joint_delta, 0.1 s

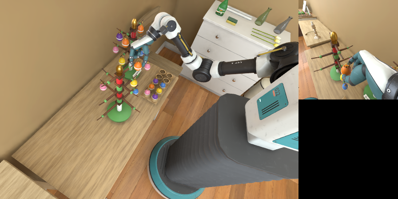R joints 36 15 97 51 -97 9, 553 -182 335, -16 47 -87, 95 33 0, 20, tips 15 22 124, 15 70 125, 7 43 69, -10 41 61, -22 40 55. Torso joints 448. Base. Camera 451 361 904, 0 -54 -84, -96 -25 16

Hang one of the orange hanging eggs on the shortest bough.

R501494500494499500485t500506499i500495499m500500501r500500500l500500501 B500500500
